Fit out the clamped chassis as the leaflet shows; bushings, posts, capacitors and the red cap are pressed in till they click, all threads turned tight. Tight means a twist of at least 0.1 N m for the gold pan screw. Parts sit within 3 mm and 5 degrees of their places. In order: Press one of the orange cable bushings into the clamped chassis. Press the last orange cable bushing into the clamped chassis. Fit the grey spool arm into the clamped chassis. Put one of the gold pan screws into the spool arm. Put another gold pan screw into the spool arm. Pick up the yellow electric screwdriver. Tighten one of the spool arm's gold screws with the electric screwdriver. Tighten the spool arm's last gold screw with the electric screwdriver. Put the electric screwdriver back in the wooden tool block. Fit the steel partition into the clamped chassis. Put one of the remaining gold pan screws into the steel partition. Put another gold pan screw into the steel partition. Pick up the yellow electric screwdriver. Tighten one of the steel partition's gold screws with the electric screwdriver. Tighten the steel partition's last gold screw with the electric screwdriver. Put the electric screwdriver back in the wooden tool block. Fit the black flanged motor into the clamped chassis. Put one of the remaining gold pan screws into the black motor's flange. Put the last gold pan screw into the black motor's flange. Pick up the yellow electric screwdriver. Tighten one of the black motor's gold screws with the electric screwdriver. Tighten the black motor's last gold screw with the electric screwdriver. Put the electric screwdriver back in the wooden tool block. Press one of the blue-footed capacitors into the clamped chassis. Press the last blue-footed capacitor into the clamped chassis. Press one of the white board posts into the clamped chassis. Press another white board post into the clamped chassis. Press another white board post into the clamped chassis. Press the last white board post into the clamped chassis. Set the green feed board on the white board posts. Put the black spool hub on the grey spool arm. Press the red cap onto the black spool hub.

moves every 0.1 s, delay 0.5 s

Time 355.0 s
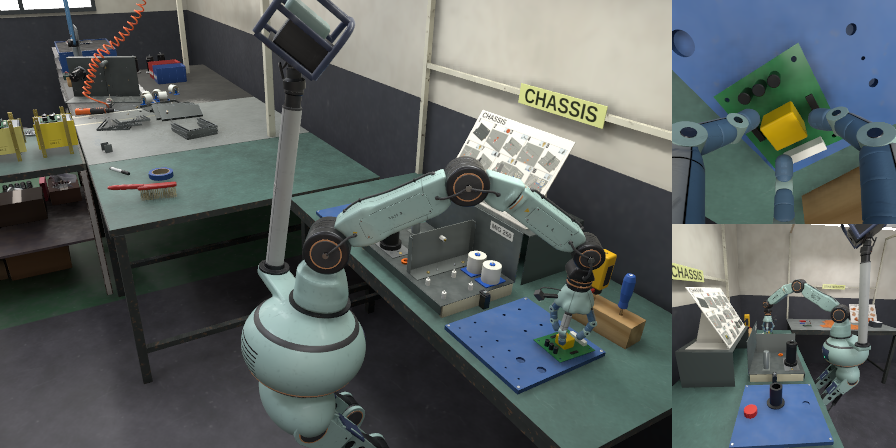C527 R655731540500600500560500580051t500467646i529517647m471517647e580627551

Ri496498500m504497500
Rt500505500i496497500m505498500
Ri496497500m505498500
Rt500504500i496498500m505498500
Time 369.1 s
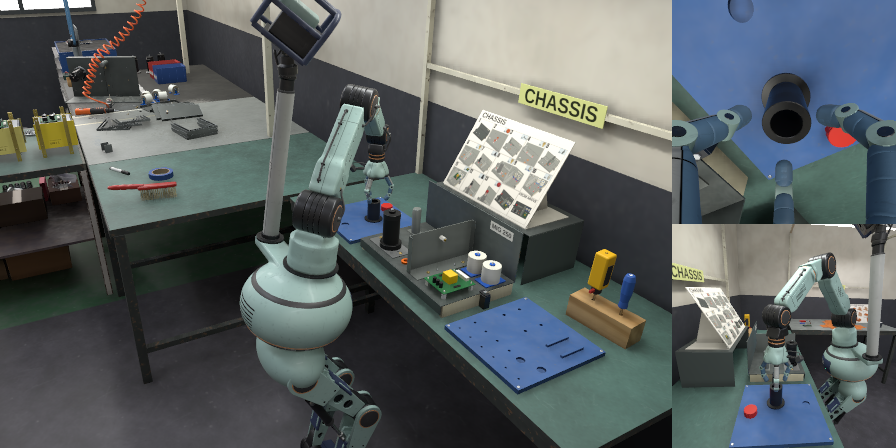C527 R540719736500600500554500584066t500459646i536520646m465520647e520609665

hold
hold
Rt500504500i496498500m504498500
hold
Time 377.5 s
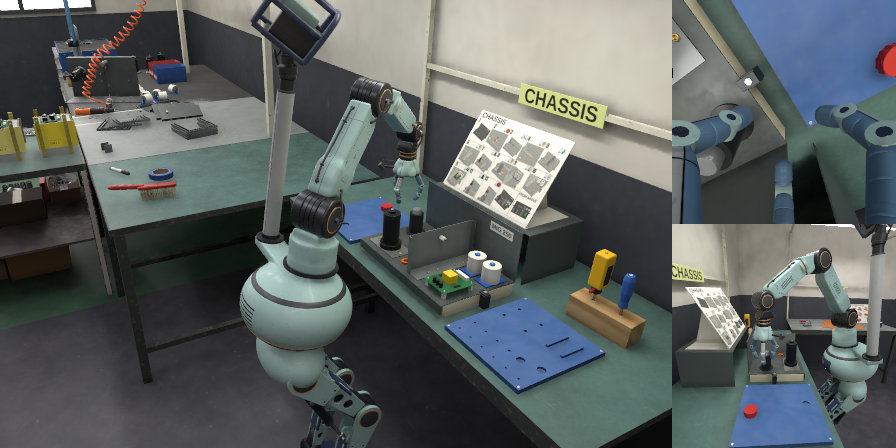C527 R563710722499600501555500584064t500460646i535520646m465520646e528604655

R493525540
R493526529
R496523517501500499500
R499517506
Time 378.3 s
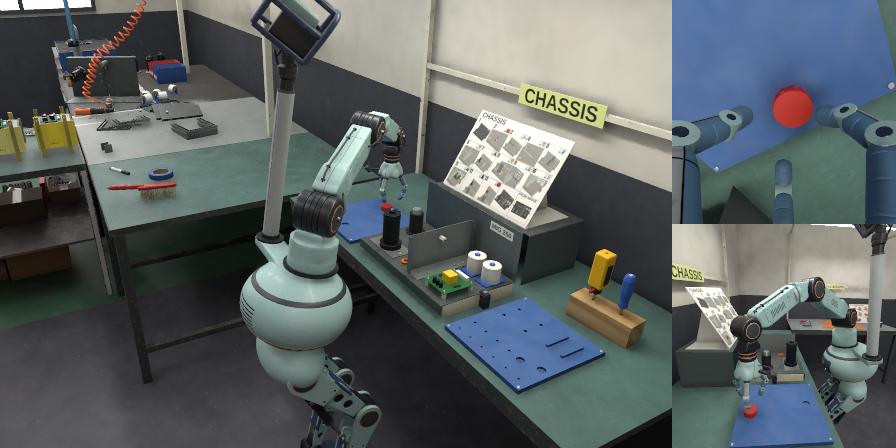C527 R556729758500600499554501584064t500460646i535520646m465520646e527637681

hold
R499502499
R498505499
R498509499
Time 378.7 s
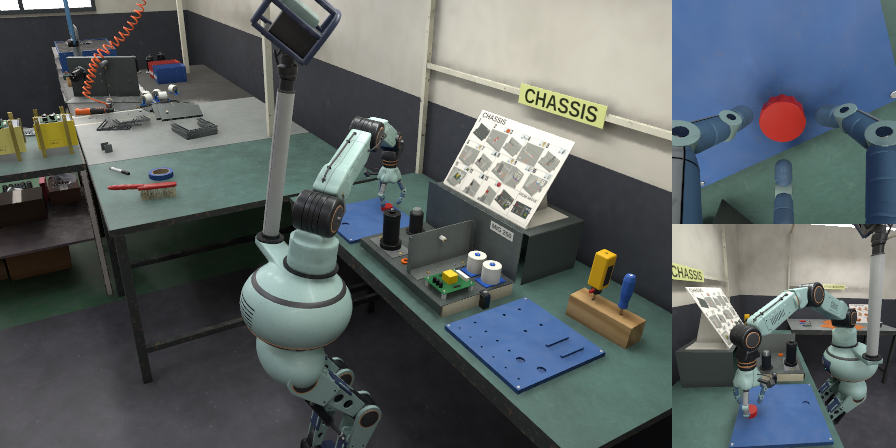C527 R556731758500600500554500584064t500460646i535520646m465520646e527638682

R498512499
R498511499
R499507500
R500503500
hold
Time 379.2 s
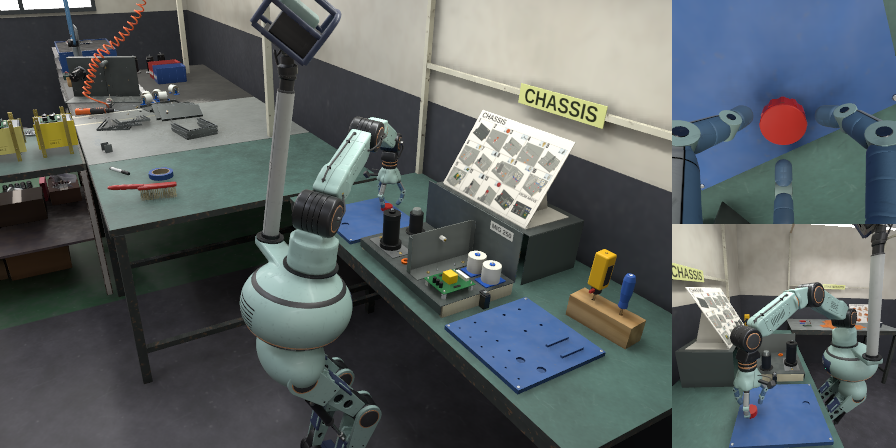C527 R555734758500600500554500584064t500460646i535520646m465520646e527639682

hold
Rt500505500i496498500m504498500
hold
Rt500505500
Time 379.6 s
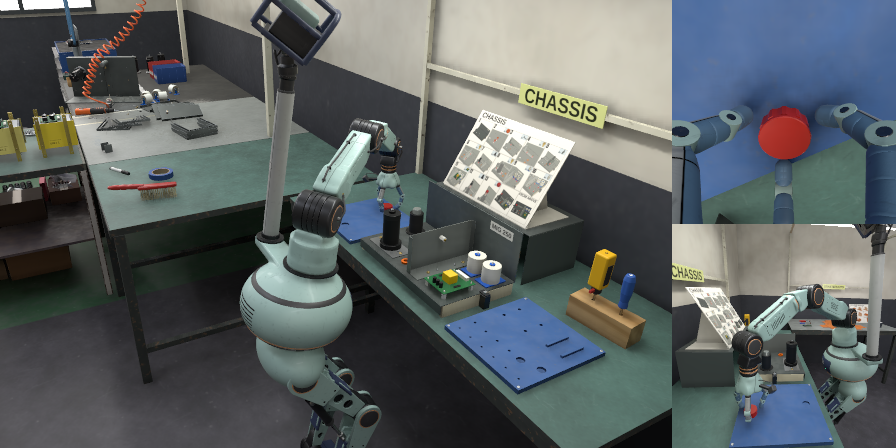C527 R555737757500600500554500584064t500460646i535520646m465520646e527640683

Rt500505500i496498500m504498500
Rt500505500i496498500m504498500
Rt500505500
Rt500505500i496498500m504498500
Rt500505500i496498500
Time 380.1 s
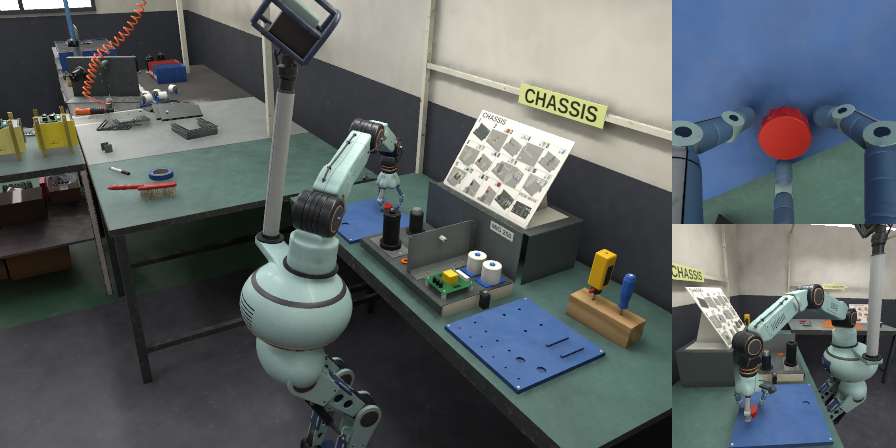C527 R555737757500600500554500584056t500465646i532518646m469518646e527640682

Rt500505500m504498500
Rt500508497i490494497m510494497
Rt500524488i470482483m530483483
Rt500537476i456474464m544474464
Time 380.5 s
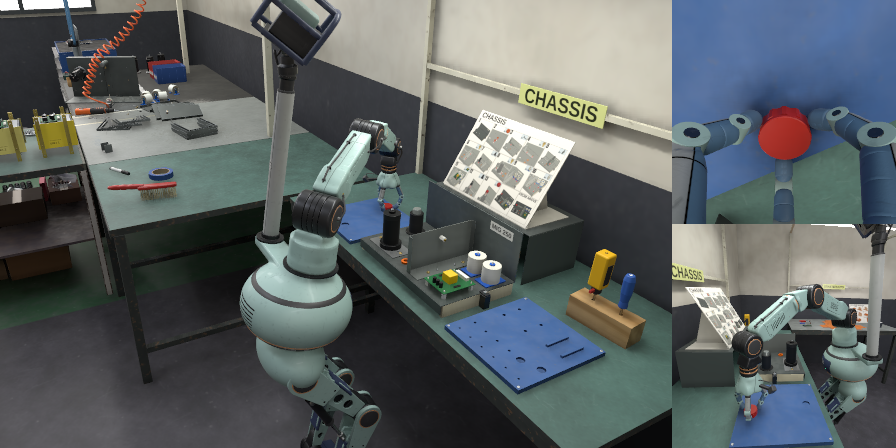C527 R555737757500600500554500584047t500470646i528516646m472516646e527640682

Rt500539473i453472457m547473458
Ri453473458m546474459
Rt500537475m546475460
Rt500536476
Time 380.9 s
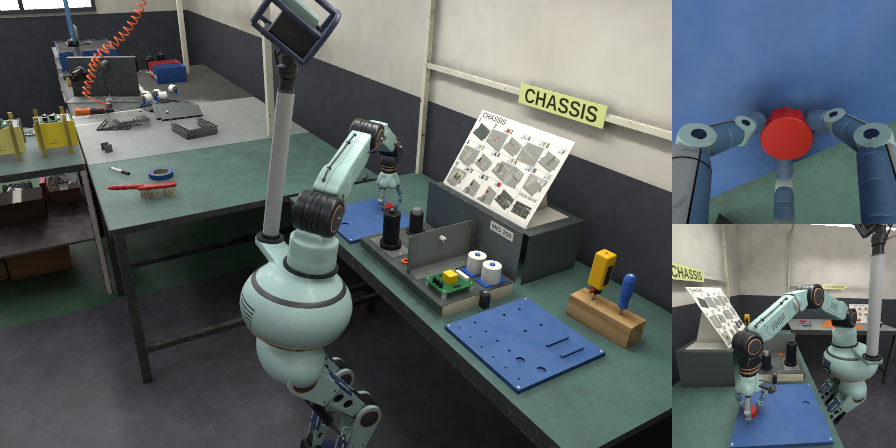C527 R555737757500600500554500584040t500475646i526515646m475514646e527640682

hold
R500499500
R500494500
R501488499
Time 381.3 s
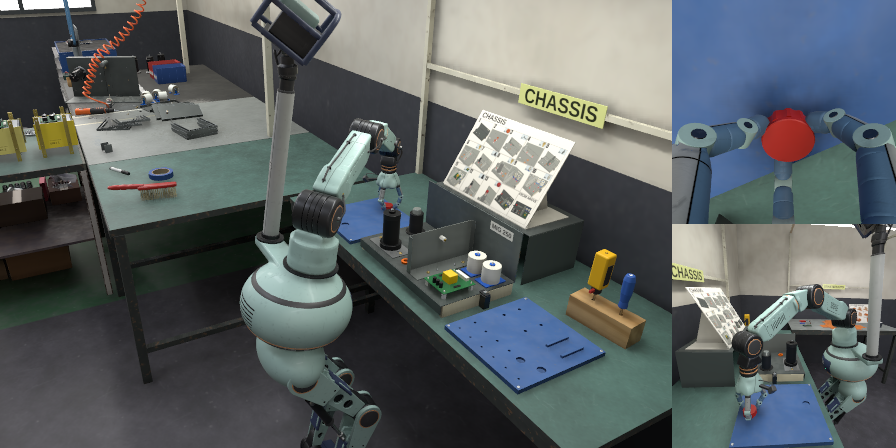C527 R555737757500600500554500584038t500477644i525516646m475514645e527640682

R502479492i454471458m547476460
R505472483
R509469473
R511469464
R512471458
R512473457
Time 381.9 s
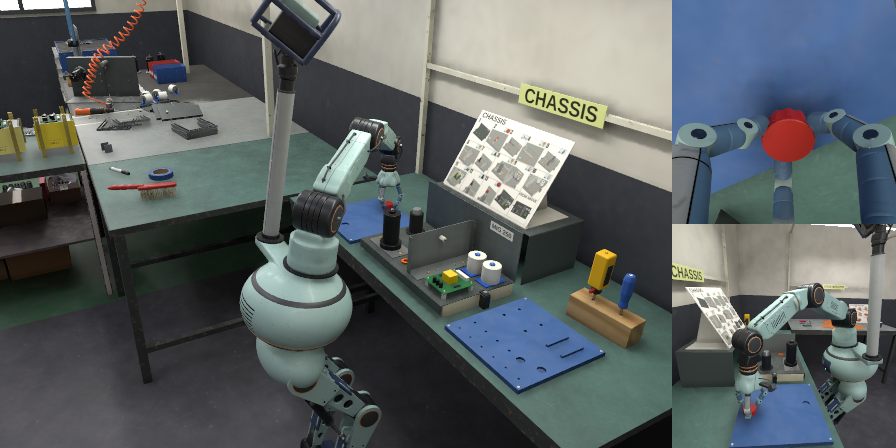C527 R555732756500600500554500584038t500477644i525516646m475514645e527636681

R513474457
R513474457
R513473458t500535477i453473457
R513472459
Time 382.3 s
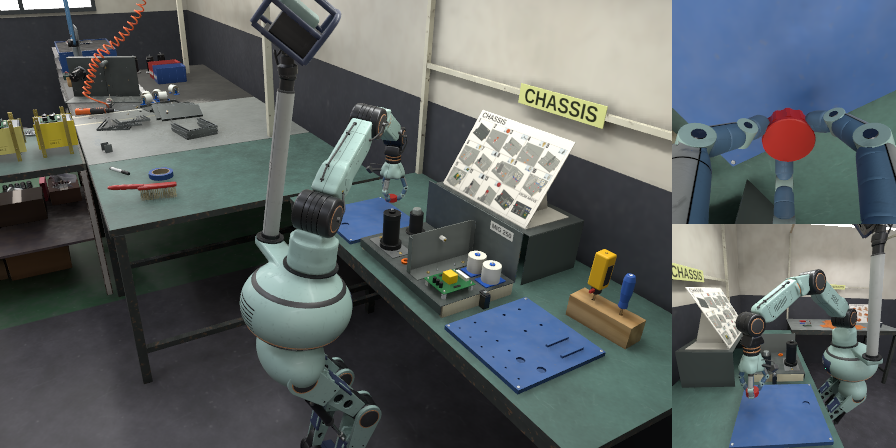C527 R560719742500600501554499584038t500477644i526515646m476514645e528619669

R513474458
R514477457
R514483456
R515489456
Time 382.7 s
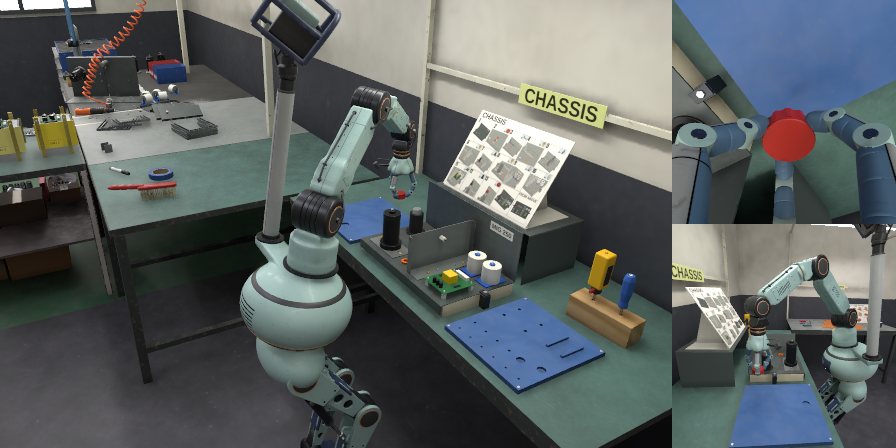C527 R565709725500600501554499584038t500477644i526515646m476514645e528604655

R512499464i453473457m547476459
R508507474
R505511487
R502511496
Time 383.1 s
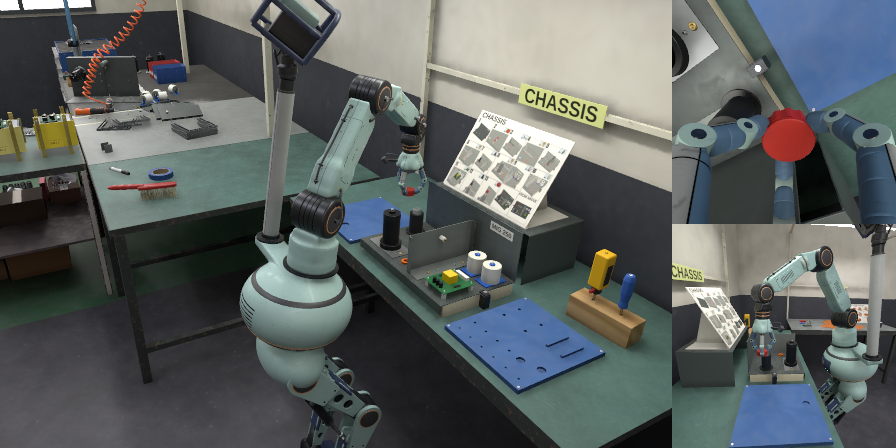C527 R571698707500600501554499584038t500477644i526515646m476514645e526594641

R500508500
hold
R500500500
hold
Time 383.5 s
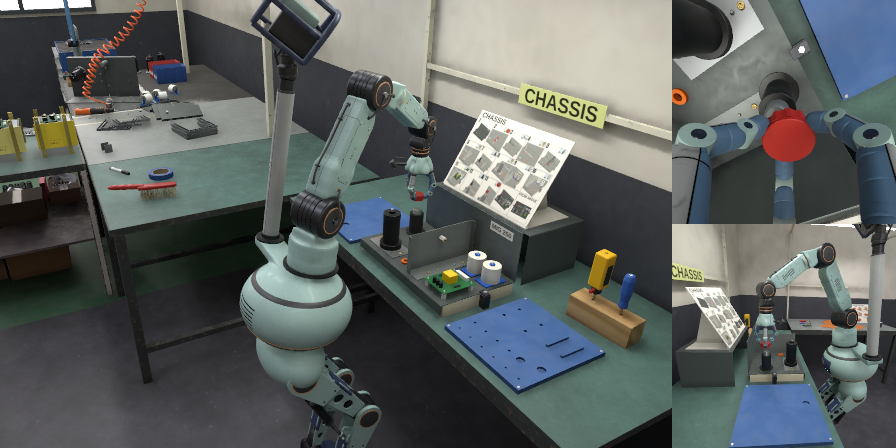C527 R575699692500600500554500584038t500477644i526515646m476515645e526592635

hold
R500503499501500500500
R499507498502500500500
R499510497502500499500
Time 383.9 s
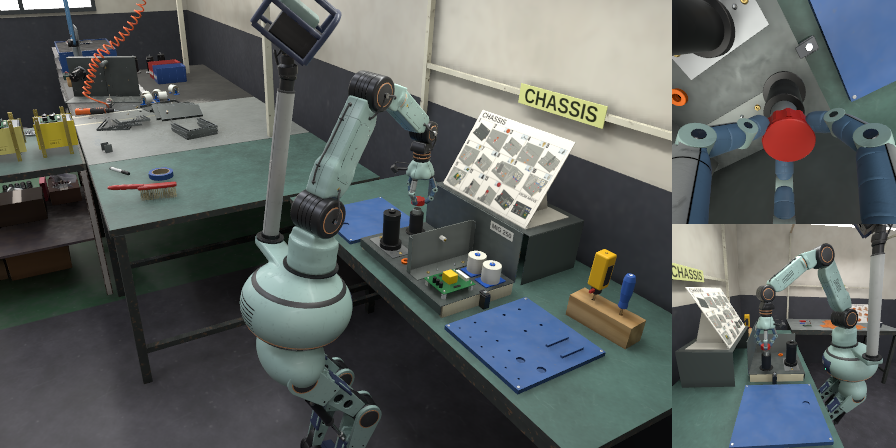C527 R575701692500600500554500584038t500477644i526515646m476515645e527593636

R499512497502500499500
R500512498
R500512499501500500500t500534478i452473456m547477459
R500511500
R500510500
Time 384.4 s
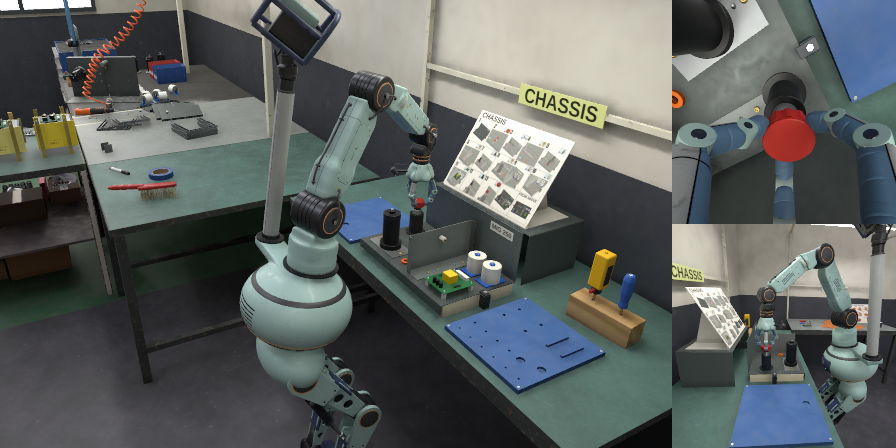C527 R575704691501600502554498584038t500477644i526515646m476515645e527592636

R500510500
R500512500t500534479i452474458
R500515500t500536475i453473459m545473461
R501518500
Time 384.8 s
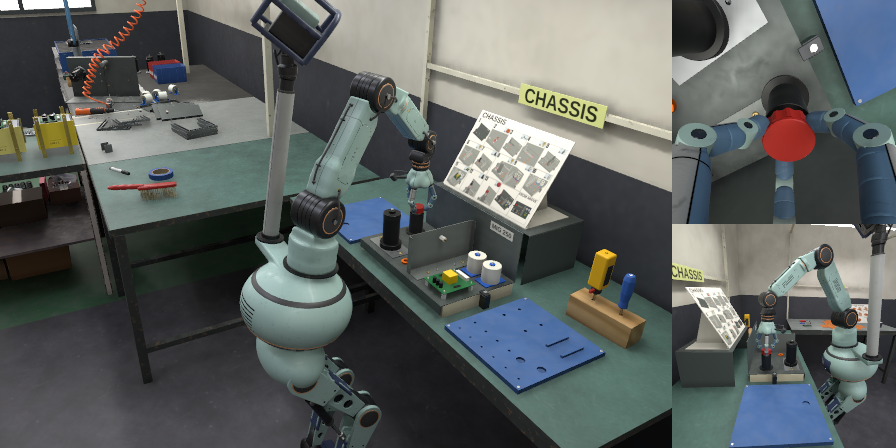C527 R575709691501600503554497584039t500477644i526515646m476515645e528594637

hold
R501514501t500534477i453473460m545475462
R501509502
R501504501
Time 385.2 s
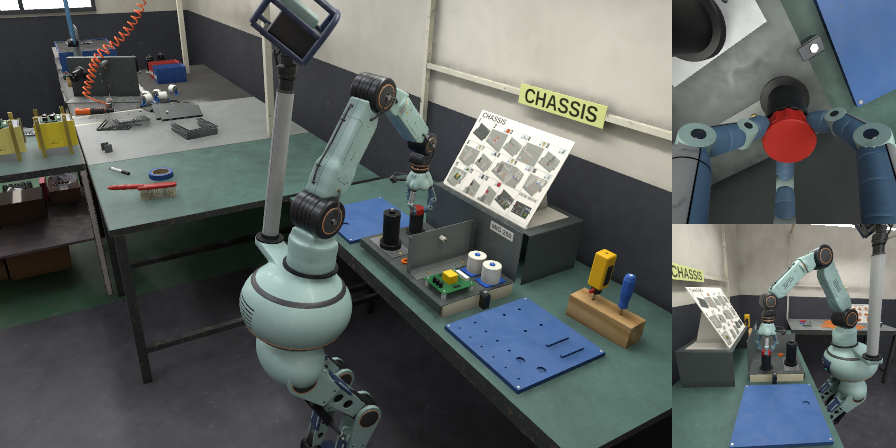C527 R575710691502600504554495584038t500478644i526515645m476515644e529594637

R501500501
R501498501t500527485i460478473m537480475
Rt500510496i484491494m514492494
Rt500499499i500501500m500501500
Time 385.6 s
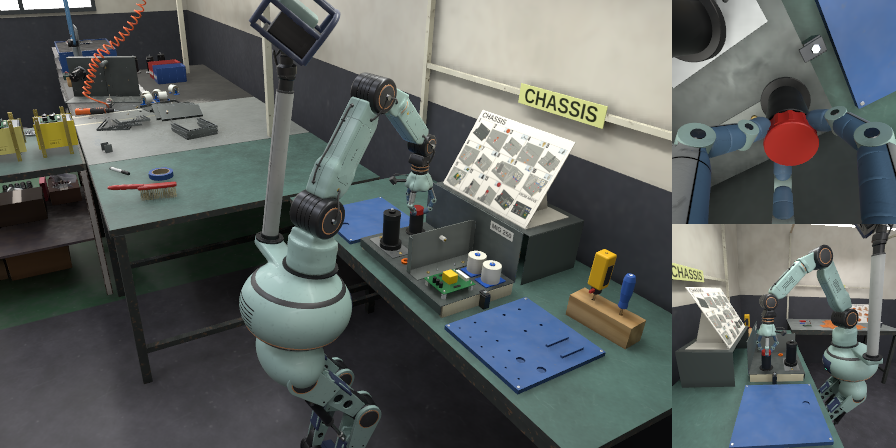C527 R575710691501600504554496584037t500479643i527515645m476512644e529594637

Rt500498499i502502500m498502500
Rt500496500i503502500m497502500
Rt500490502i505504500m494505501
Rt500487503i505504500m494505501
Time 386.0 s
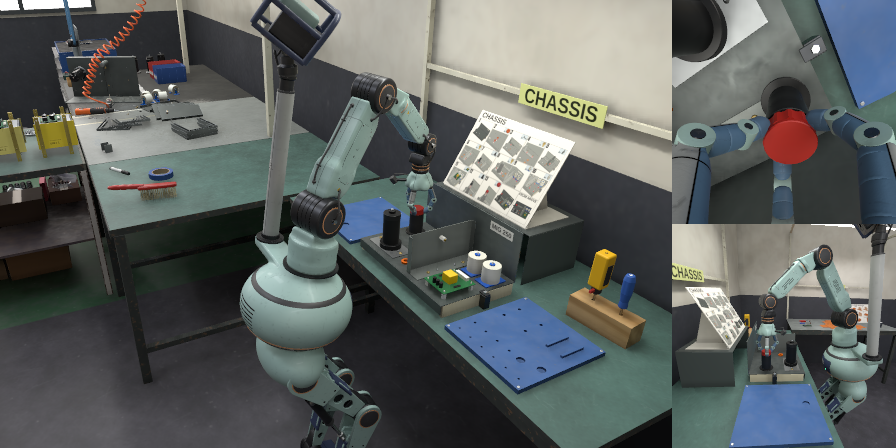C527 R575710691501600504554496584039t500477644i528515646m475512645e529594637

Rt500491502i502502500
Rt500496501m498502501
hold
hold
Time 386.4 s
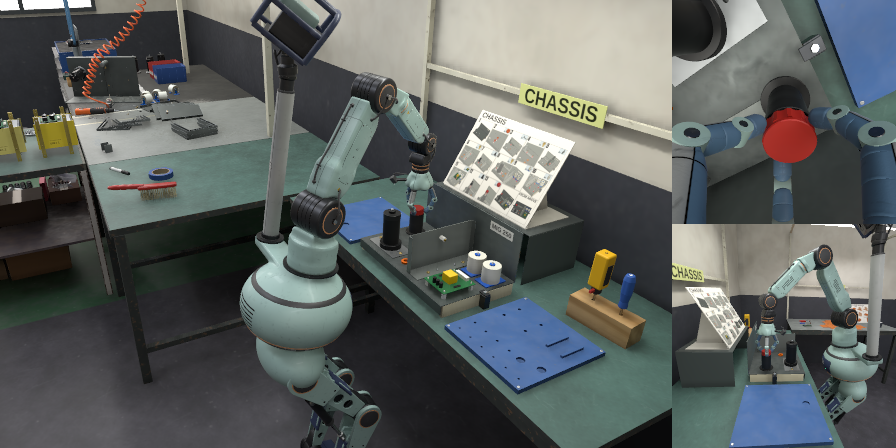C527 R575710691501600503554496584052t500469645i532518646m470516645e529594637

R500494500
R500487500t500493500i505503500m494503500
R498480499t500485500i512508500m487508500
R495475498
R485469493t500491500i508505500
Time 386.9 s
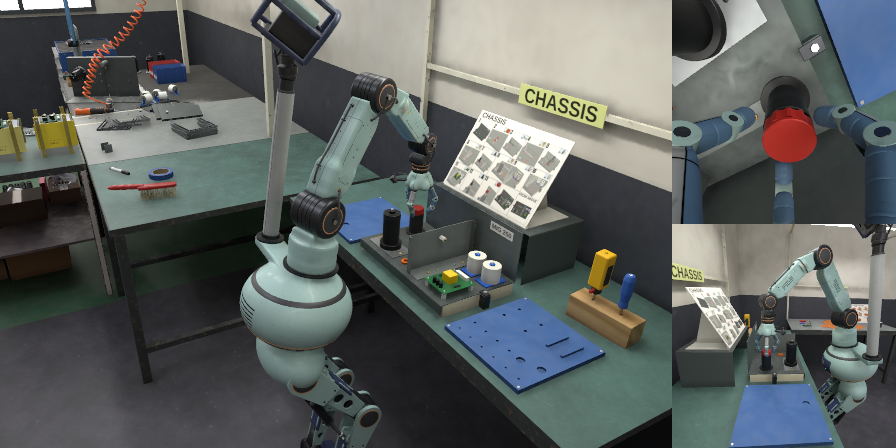C527 R575709691501600503554497584060t500463646i534519646m467519647e529594637

R474466487
R466465483
R464466482
R465469483
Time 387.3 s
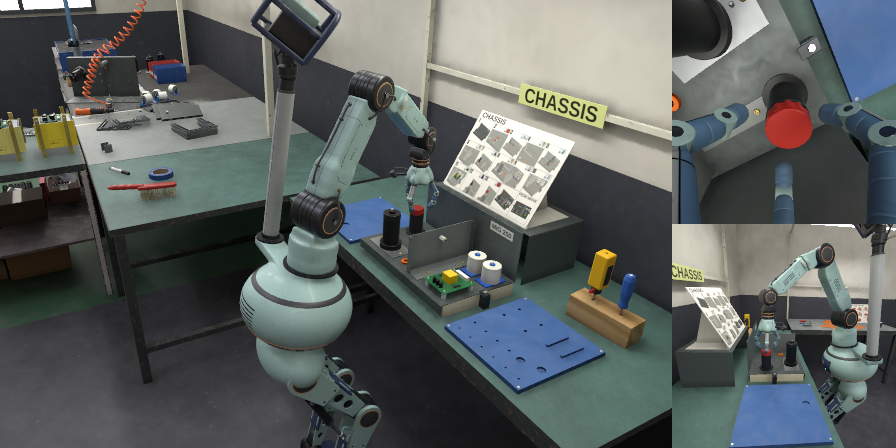C527 R574701690501600504554496584083t500450646i542525646m458525647e525591634

R470473485
R478481489
R486488493
R494494497
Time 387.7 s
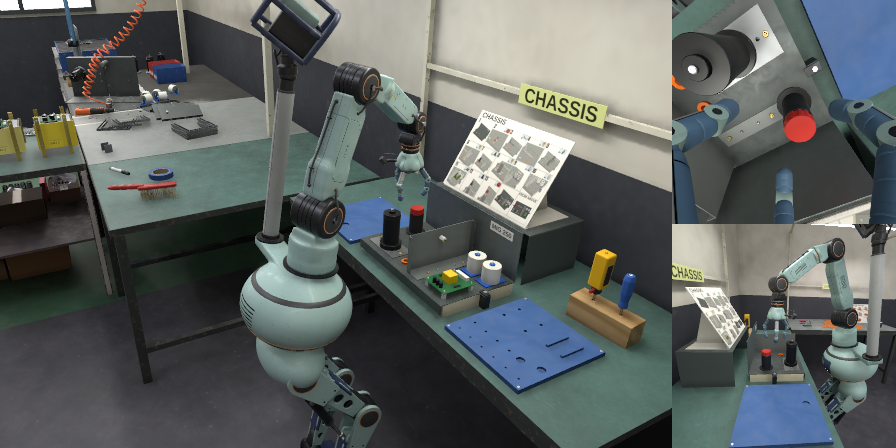C527 R559685683502600504554496584089t500447646i545526646m454527647e513583621

hold
hold
hold
hold
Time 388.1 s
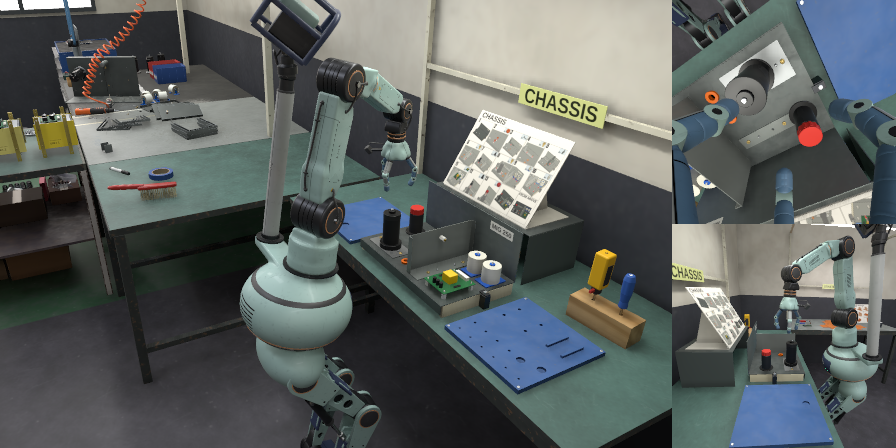C527 R551677679502600504554496584090t500447646i545526646m454527647e504579611

hold
hold
hold
hold
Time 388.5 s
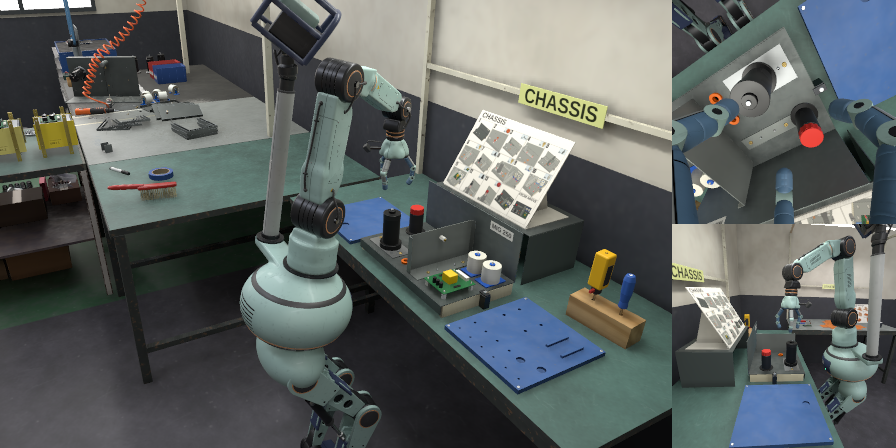C527 R551677678501600503554496584090t500447646i545526646m454527647e504579611

hold
hold
hold
hold
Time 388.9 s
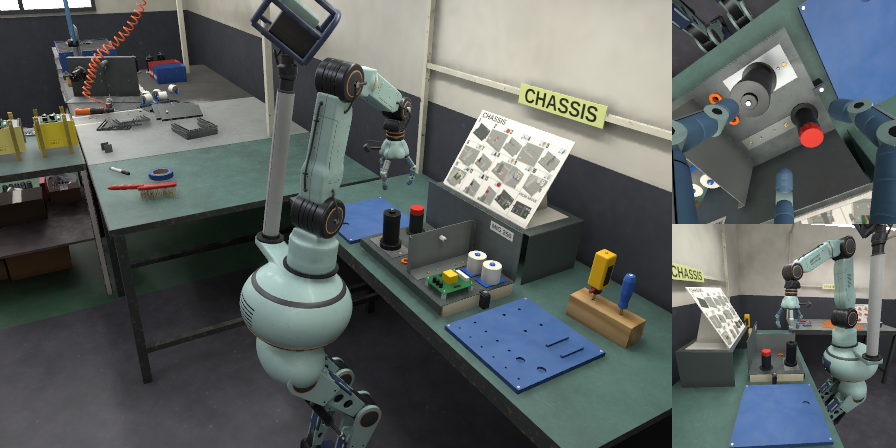C527 R551677678501600503554496584090t500447646i545526646m454527647e504579611

hold
hold
hold
hold
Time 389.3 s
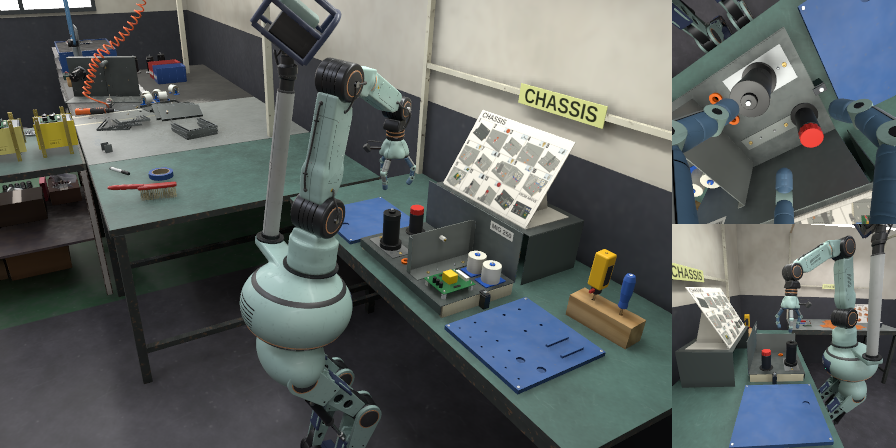C527 R551677679501600503554496584090t500447646i545526646m454527647e504579611

done
